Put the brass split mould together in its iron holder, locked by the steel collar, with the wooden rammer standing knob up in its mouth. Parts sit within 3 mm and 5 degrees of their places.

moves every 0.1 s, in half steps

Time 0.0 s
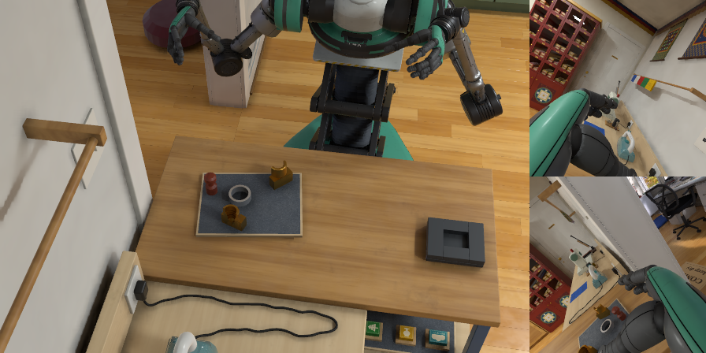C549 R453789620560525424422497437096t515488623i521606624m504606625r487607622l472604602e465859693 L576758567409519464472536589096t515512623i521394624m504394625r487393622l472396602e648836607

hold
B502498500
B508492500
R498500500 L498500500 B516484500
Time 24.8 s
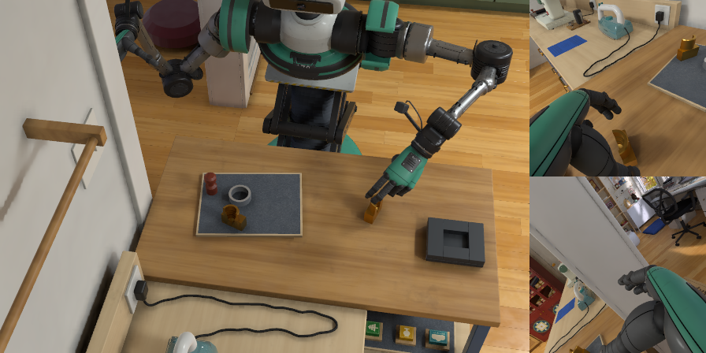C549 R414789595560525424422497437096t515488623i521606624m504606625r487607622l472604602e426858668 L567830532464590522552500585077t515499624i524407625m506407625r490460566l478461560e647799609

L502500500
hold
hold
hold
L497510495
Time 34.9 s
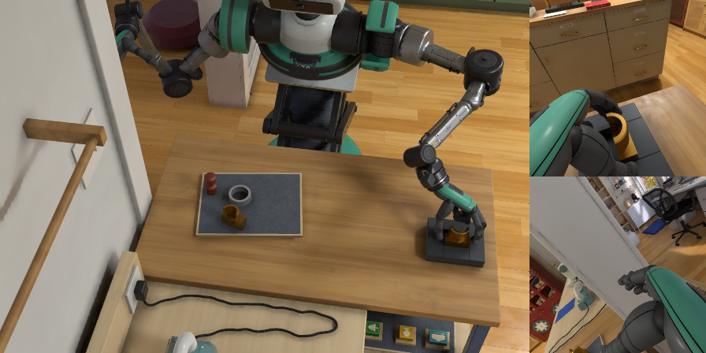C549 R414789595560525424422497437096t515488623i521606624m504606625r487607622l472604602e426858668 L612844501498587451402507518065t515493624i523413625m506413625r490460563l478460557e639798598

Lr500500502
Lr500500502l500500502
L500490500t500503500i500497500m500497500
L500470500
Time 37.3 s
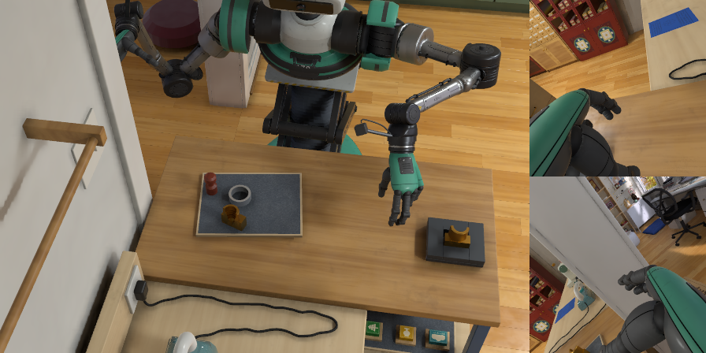C549 R414789595560525424422497437096t515488623i521606624m504606625r487607622l472604602e426858668 L569822507483598491479505598076t515498624i524407625m506408625r490459566l479461560e634789594

L449496506502538490500e479490485
L449498506502538490500e481484487
L447496507500538490500e479488485
L447494507499538489500
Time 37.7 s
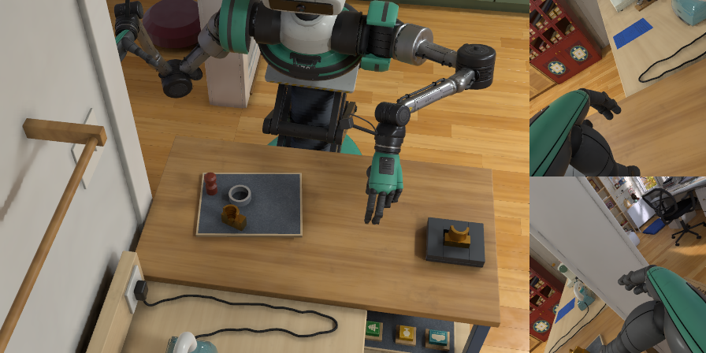C549 R414789595560525424422497437096t515488623i521606624m504606625r487607622l472604602e426858668 L557821509490599497510504599076t515498624i524407625m506408625r490459566l479461560e630786591

L449498508499540489500
L449498508498540491500
L449498508498538491500
L449500508496538491500
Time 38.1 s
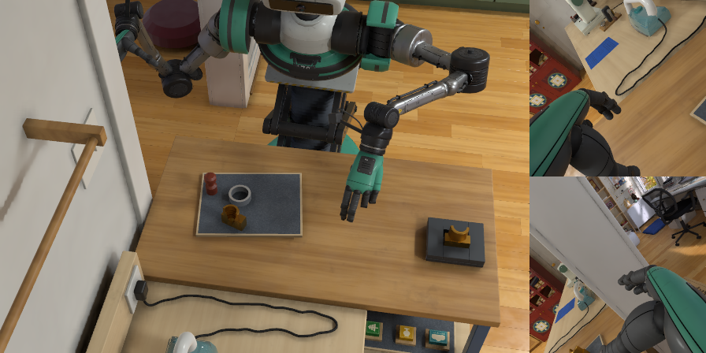C549 R414789595560525424422497437096t515488623i521606624m504606625r487607622l472604602e426858668 L546821511496600498537503593076t515498624i524407625m506408625r490459566l479461560e625786587

L447500507494538490500
L449498508494538490500e473494483
L448500510494538490500e471490483
L448500510494538490500
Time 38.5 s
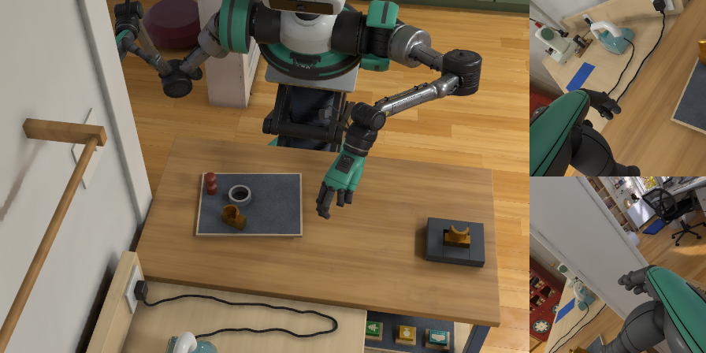C549 R414789595560525424422497437096t515488623i521606624m504606625r487607622l472604602e426858668 L537821512501600495559503581076t515498624i524407625m506408625r490459566l479461560e619785584

L448502510494538492500
L449500508494538492500
L451500508494538492500
L448500510491538494500
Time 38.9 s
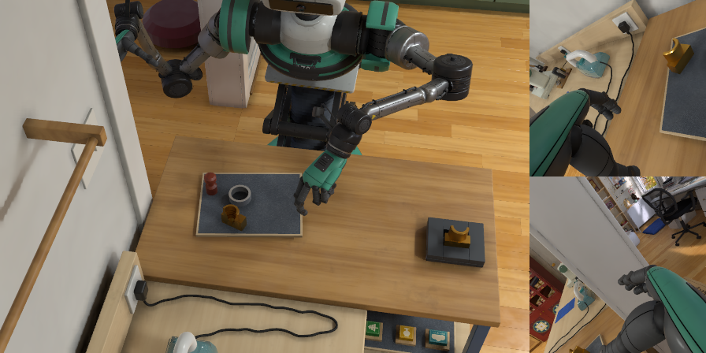C549 R414789595560525424422497437096t515488623i521606624m504606625r487607622l472604602e426858668 L525821514506599489581502559076t515498624i524407625m506408625r490459566l479461560e613785580

L450502510491540496500
L450502510491540496500
L451502508491538496500e468500488
L448502510489538495500
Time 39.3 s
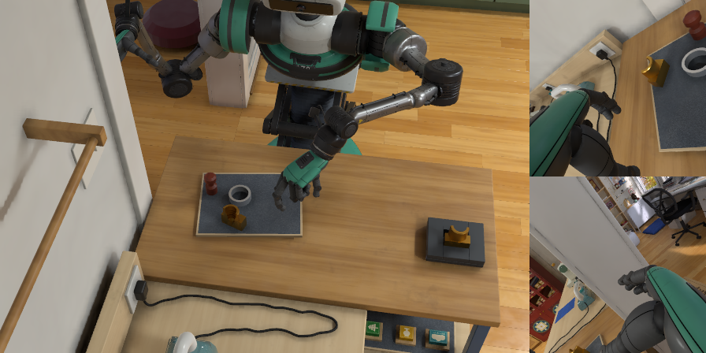C549 R414789595560525424422497437096t515488623i521606624m504606625r487607622l472604602e426858668 L515822515505598481594502534076t515498624i524407625m506408625r490459566l479461560e606786577

L450502510489538495500
L450504510488538497500
L452504509490538498500
L452504509490538498500
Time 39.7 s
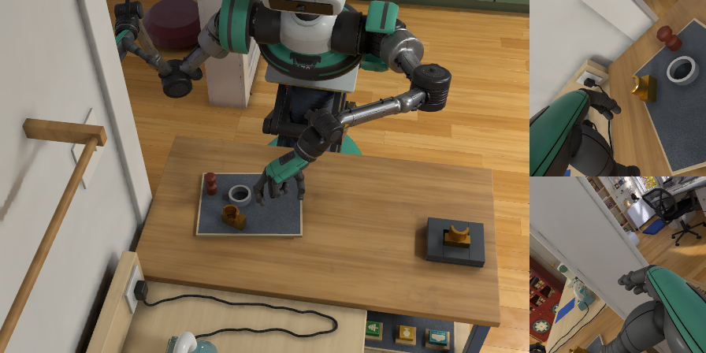C549 R414789595560525424422497437096t515488623i521606624m504606625r487607622l472604602e426858668 L505823517501596473600501507076t515498624i524407625m506408625r490459566l479461560e599788574

L451506508490538500500
L450506510488538499500
L452506511487538501500
L452506509489538501500
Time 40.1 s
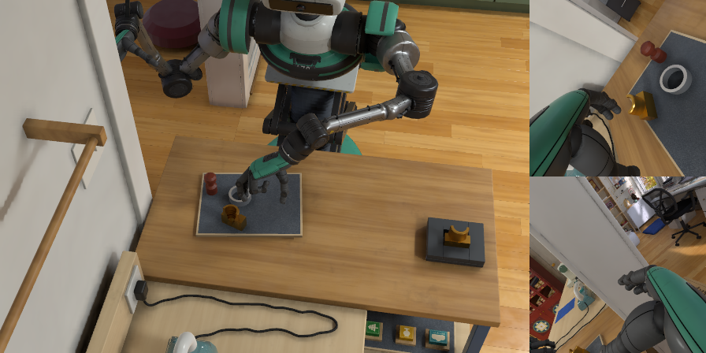C549 R414789595560525424422497437096t515488623i521606624m504606625r487607622l472604602e426858668 L495824518494594467599501483076t515498624i524407625m506408625r490459566l479461560e591792572

L452508509489540501500e454512495
L451510508489540501500e453510499
L451512508489536503500
L451518508493528502500
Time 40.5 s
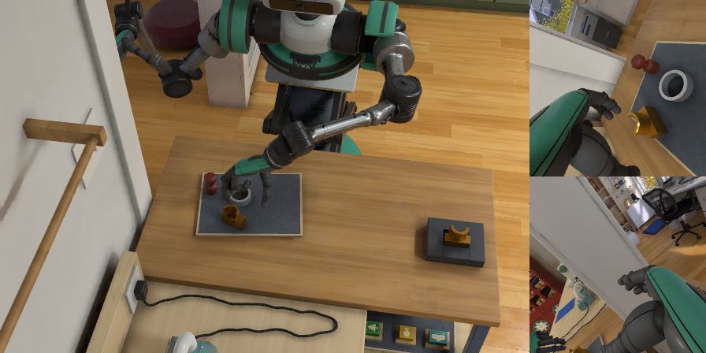C549 R414789595560525424422497437096t515488623i521606624m504606625r487607622l472604602e426858668 L484826520481591464589500454076t515498624i524407625m506408625r490459566l479461560e581794571

L459520506495518503500
L477512503498508501500
hold
hold
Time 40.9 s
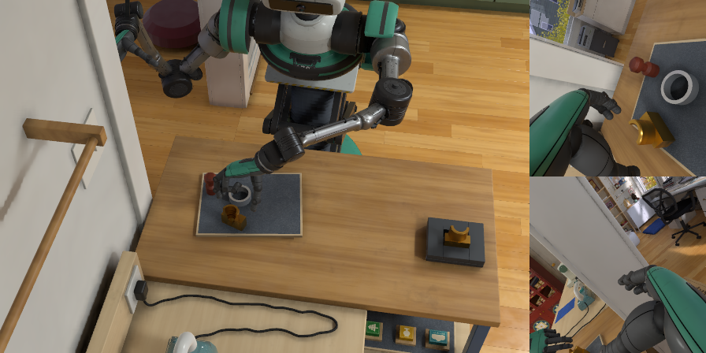C549 R414789595560525424422497437096t515488623i521606624m504606625r487607622l472604602e426858668 L479828521478591464586500449076t515498624i524407625m506408625r490459566l479461560e575797571

hold
hold
L495510505
L489520510
L487534511500502500500
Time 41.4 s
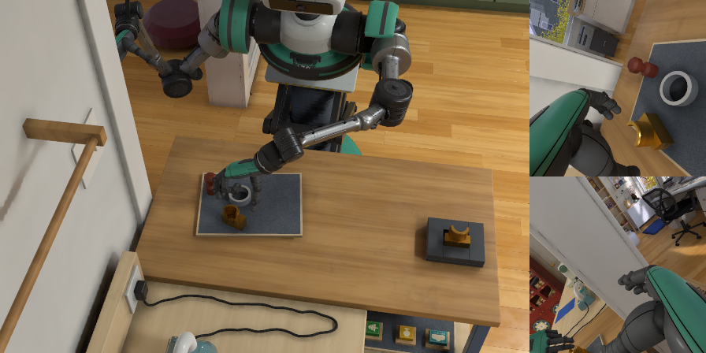C549 R414789595560525424422497437096t515488623i521606624m504606625r487607622l472604602e426858668 L479830521479591464586500450076t515498624i524407625m506408625r490459566l479461560e575798571

L489540512
L492546508
L497546503t500499500i500502500m500502500
L500542500e502514499
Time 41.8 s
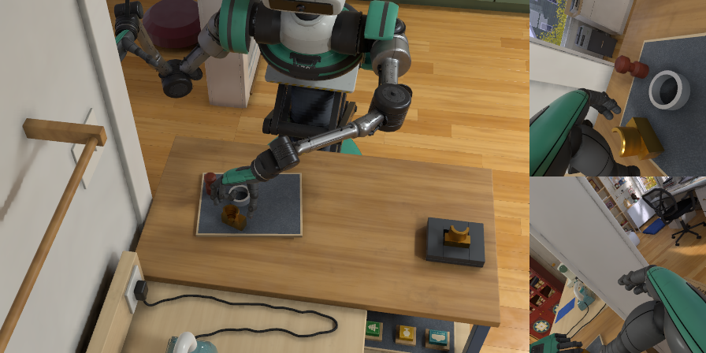C549 R414789595560525424422497437096t515488623i521606624m504606625r487607622l472604602e426858668 L476839523478591464586500449076t515498624i524407625m506408625r490459566l479461560e575802571

L500534500t500498500i500503500m500502500
L500524500
L500518500
L500508500
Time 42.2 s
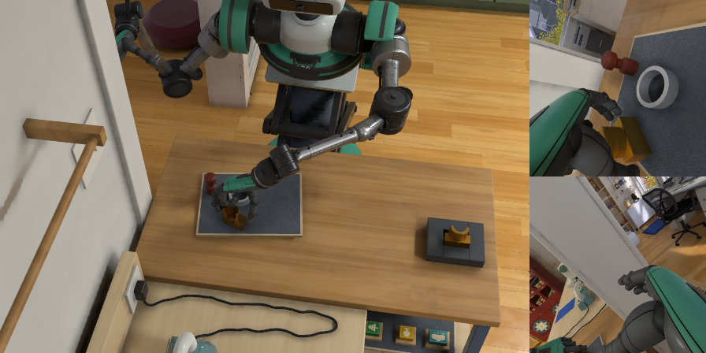C549 R414789595560525424422497437096t515488623i521606624m504606625r487607622l472604602e426858668 L476845523478591464586500449072t515497624i523410625m506410625r490459566l479461560e576804571

hold
hold
Lt500495500i500504500m500503500
Lt500490500i500510500m500508500
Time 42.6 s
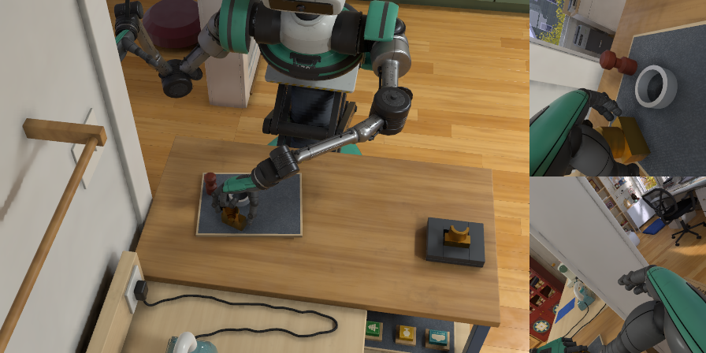C549 R414789595560525424422497437096t515488623i521606624m504606625r487607622l472604602e426858668 L476845523478591464586500449070t515496624i523411625m506410625r490459566l479461560e576804571

Lt500486500i500513500m500512500
Lt499488500i500512500m500512500
Lt500495500i500503500m500501499
Lt501482498i499507499m500505498r500500497l500500498
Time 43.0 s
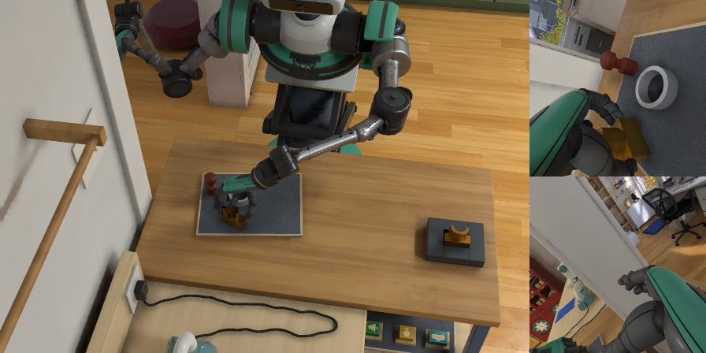C549 R414789595560525424422497437096t515488623i521606624m504606625r487607622l472604602e426858668 L476845523478591464586500449056t515489624i524418625m506418625r490459566l479461560e576804571

L502500499t502470494i499512498m500510497
Lt502468493i499516498m500513497r500500497l501500497
Lt502468493i499519498m500516497r500500497l501499497
hold
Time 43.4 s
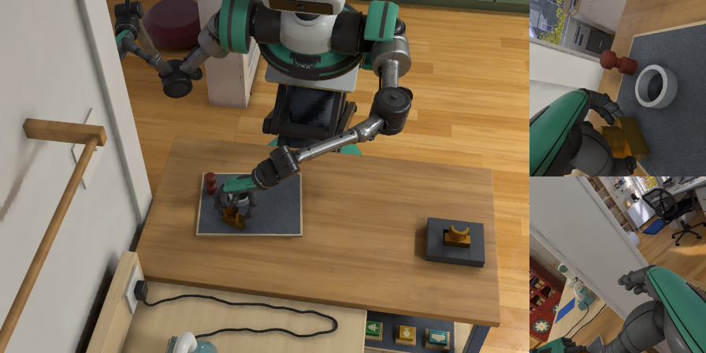C549 R414789595560525424422497437096t515488623i521606624m504606625r487607622l472604602e426858668 L476845523478591464586501449054t515487624i524418625m506418625r490460562l479460556e576805571

Lr500500497l500500498
Lt502467492m500514497r500500497l500500498
hold
L502498500r500499497l500499498
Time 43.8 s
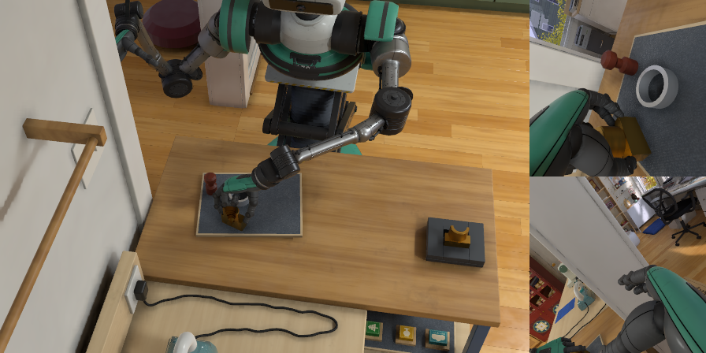C549 R414789595560525424422497437096t515488623i521606624m504606625r487607622l472604602e426858668 L476845523477590464586501449053t516486624i525418626m506420624r490460559l479460554e576805571

L504482501
L513460499
L540444497499498498500i497520497m500512498r500499499l500499498
L573442497499496498500
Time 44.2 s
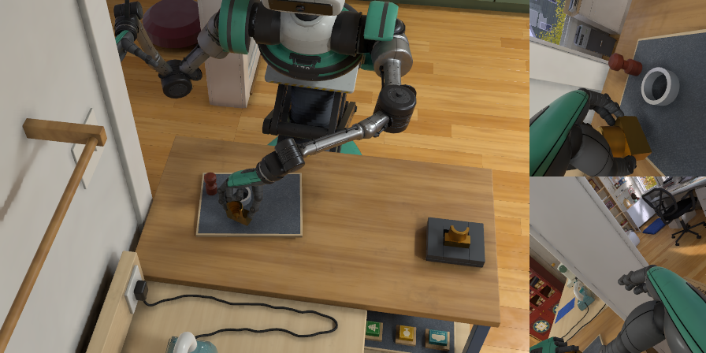C549 R414789595560525424422497437096t515488623i521606624m504606625r487607622l472604602e426858668 L480840523479591464586500449052t515486624i525417626m506420625r490459557l478459552e579802571

L596448495498494500500e586476503
L603452492500492500500r499499499e589478507
L605460493500492498500e587482513
L605464493500492498500e582488518
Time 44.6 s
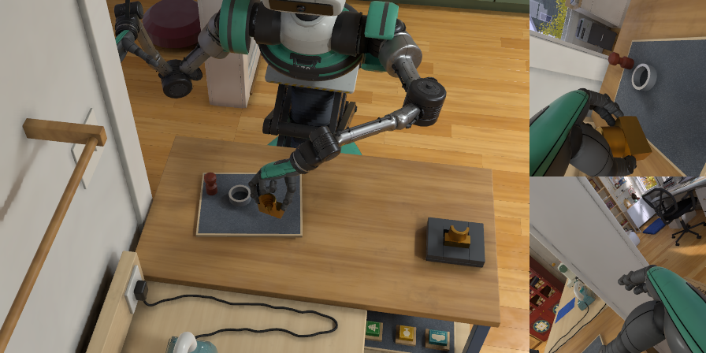C549 R414789595560525424422497437096t515488623i521606624m504606625r487607622l472604602e426859668 L500831521481591462589499454052t515486624i524417626m506420625r490457556l478458551e596798572

L607466493499492498500e579490521
L607464491499490498500e576492527
L609470492500490498500e571496528
L607470491500492498500e565494530
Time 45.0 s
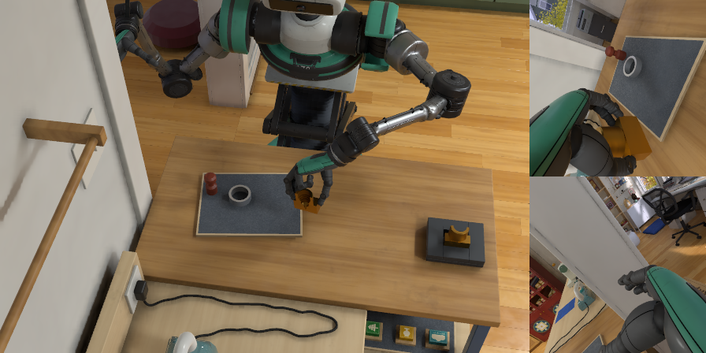C549 R414789595560525424422497437096t515488623i521606624m504606625r487607622l472604602e426858668 L525824519486590460592497460052t515486624i524417626m506420625r490457556l478458551e612797577

L607474491500492498500e560496531
L607472493499492498500e556496532
L609478492499492498500e553500534
L609478492499492498500e549498535
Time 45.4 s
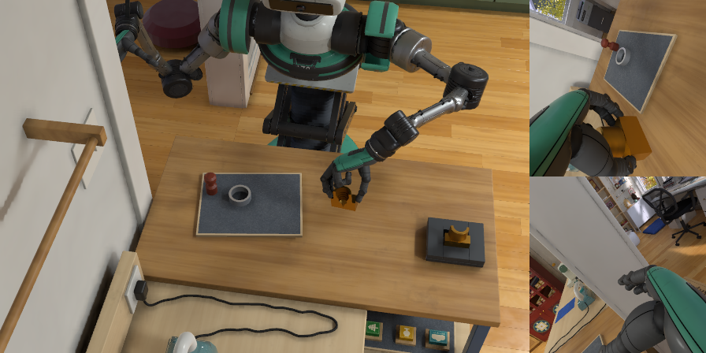C549 R414789595560525424422497437096t515488623i521606624m504606625r487607622l472604602e426858668 L544821517489590459593495465052t516486624i524417626m506420625r490457556l478458551e625797584

L609478492500492498500e545498536
L607480491500492498500e542498537
L607484491500490498500t503468492
L609488492501490496500
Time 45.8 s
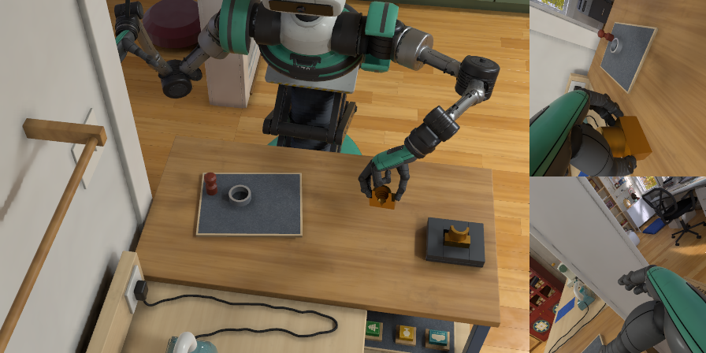C549 R414789595560525424422497437096t515488623i521606624m504606625r487607622l472604602e426859668 L569818514493590458596494471052t516486624i524417626m506420625r490457556l478458551e633797592

L609486492499492496500
L609492492499492498500
L609498492499492498500
L609502492499492498500e520500526
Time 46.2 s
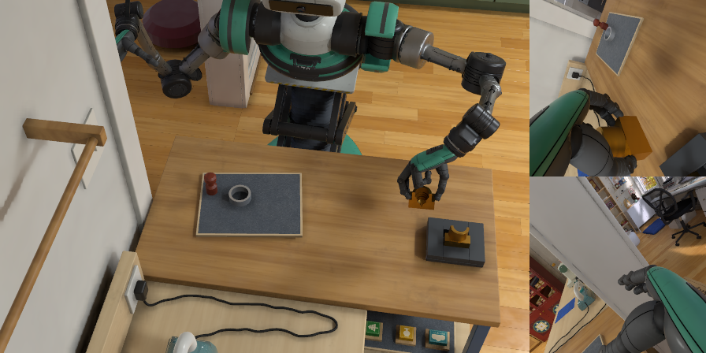C549 R414789595560525424422497437096t515488623i521606624m504606625r487607622l472604602e426859668 L592817512497590457597492476052t516486624i524417626m506420625r490457556l478458551e639798597

L607512491499492496500e517500523
L601524492500492498500e514502518
L582550493500492498500e516510520
L557566495500494498500
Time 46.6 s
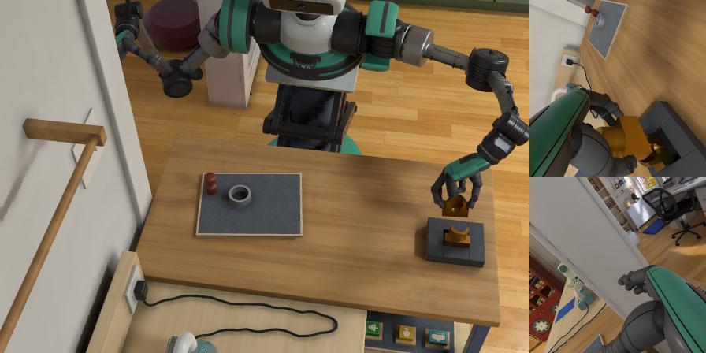C549 R414789595560525424422497437096t515488623i521606624m504606625r487607622l472604602e426859668 L609823511500590457598491481052t516486624i524417626m506420625r490457556l478458551e642799602

L529568499
L510556500
L501530502
L500508502
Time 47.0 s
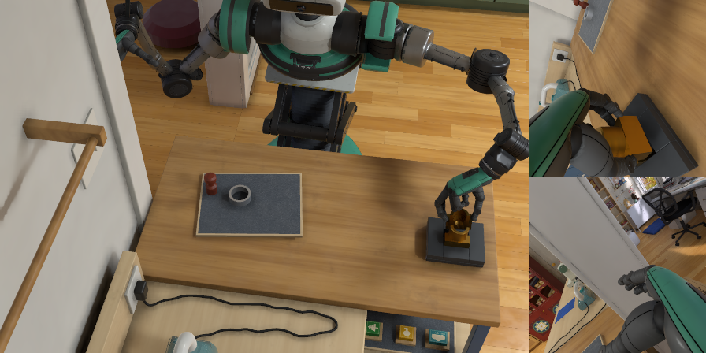C549 R414789595560525424422497437096t515488623i521606624m504606625r487607622l472604602e426858668 L613835510501590457598491482052t516486624i524417626m506420625r490457556l478458551e644802604

hold
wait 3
L497494503
hold
hold
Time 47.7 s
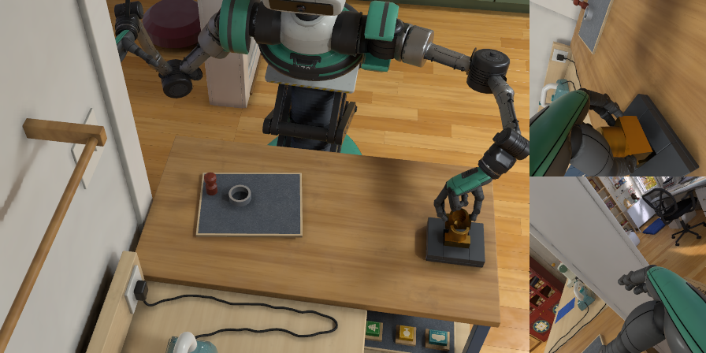C549 R414789595560525424422497437096t515488623i521606624m504606625r487607622l472604602e426858668 L613835510501590457598491482052t516486624i524417626m506420625r490457556l478458551e644802604

L500494502
hold
L500496502498500500500
L500498498493502502500
L501502496489502503500
L503504495484502504500
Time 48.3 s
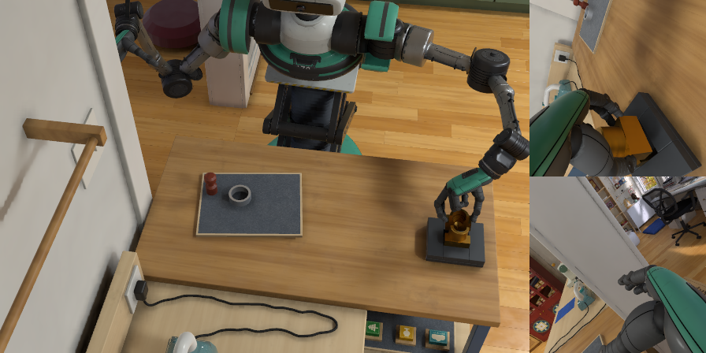C549 R414789595560525424422497437096t515488623i521606624m504606625r487607622l472604602e426858668 L613835510500589455598491482052t516486624i524417626m506420625r490457556l478458551e645802605

L501504494484504506500
L501504496486504505500
L499502494
L498504493t501469493
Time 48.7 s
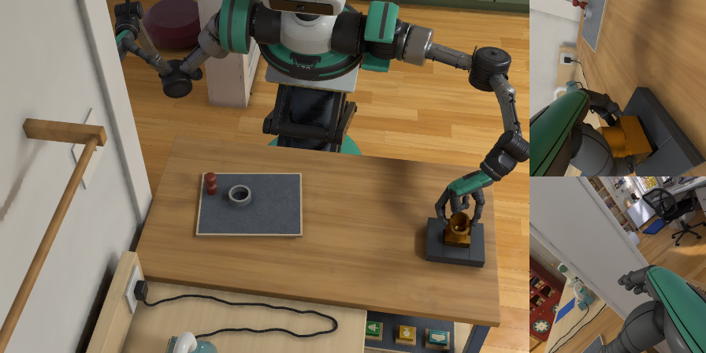C549 R414789595560525424422497437096t515488623i521606624m504606625r487607622l472604602e426858668 L613837508496584446598493481052t517486624i524417626m506420625r490457556l478458551e646803607

L497504495
L499506498
L500506500
L498504500
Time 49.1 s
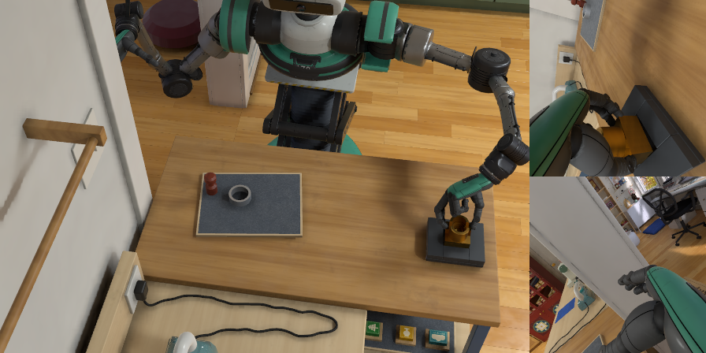C549 R414789595560525424422497437096t515488623i521606624m504606625r487607622l472604602e426858668 L613839507496584446598493480052t516486624i524417626m506420625r490457556l478458551e646803607

L496502501500500502500
L496500499501500506500
L500500500501500511500
L504502499501500513500
